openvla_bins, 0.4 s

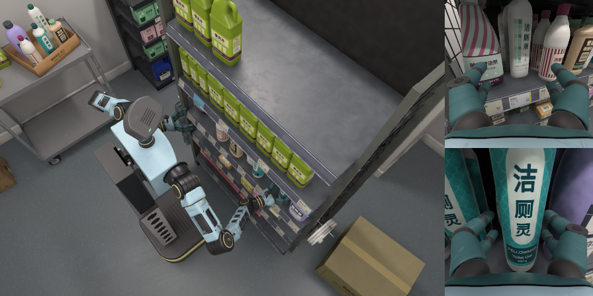R 320 210 1649, 91 -38 18, 42 79 -45, 76, tips 18 -46 131, 19 47 131, -19 46 131, -19 -46 131. L -196 -164 1857, 94 -31 14, 33 82 -46, 100, tips 18 58 131, 19 -58 131, -19 -58 131, -19 58 131. Base. Camera 1655, -3 -48 -88

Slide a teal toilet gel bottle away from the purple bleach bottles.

128 128 128 128 128 128 106 128 140 128 128 126 128 128 126 128 128 141 128 128 128 128 128 128 128 229 128 128 128 128 128 128 128 128 128 128 128 128 128 128 128
